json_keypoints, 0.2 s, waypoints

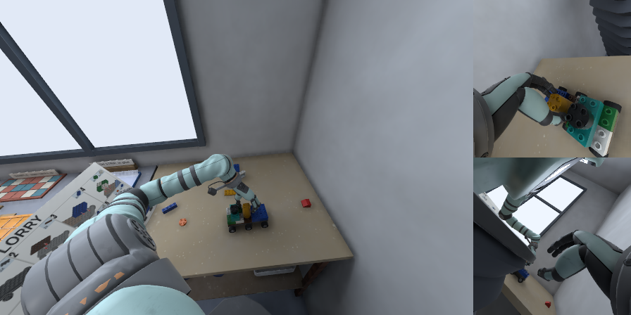R 198 -102 157, 29 82 -50, 17 47 87, 35, tips 13 16 104, 18 63 106, 4 64 105. L 381 277 92, -2 -1 -100, -32 95 -1, 41, tips 13 -12 104, 20 -66 105, 6 -66 105. Base. Head 40 35. Camera 103 57 623, 58 53 -63, 64 -77 -5
{"right": {"points": [163.2, -199.5, 216.7, 193.2, -114.6, 132.8, 202.5, -88.6, 180.3], "thumb": [12.6, 15.7, 104.4], "index": [17.7, 62.9, 105.6], "middle": [3.7, 63.6, 105.1]}, "left": {"points": [382.7, 278.2, 212.2, 371.0, 305.9, 92.0, 390.5, 247.6, 92.4], "thumb": [12.7, -11.9, 104.1], "index": [20.4, -65.9, 104.8], "middle": [5.5, -66.2, 104.6]}, "base": [0.0, 0.0, 0.000], "head": [0.698, 0.612]}

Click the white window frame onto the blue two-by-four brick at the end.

{"right": {"points": [163.2, -199.5, 216.6, 193.2, -114.6, 132.7, 202.5, -88.6, 180.2], "thumb": [12.7, 15.4, 104.5], "index": [17.6, 63.1, 105.6]}, "left": {"points": [382.5, 278.0, 223.6, 370.8, 305.9, 103.4, 390.4, 247.3, 103.8], "thumb": [12.8, -11.2, 104.1], "index": [20.3, -66.4, 104.7], "middle": [5.5, -66.2, 105.6]}}
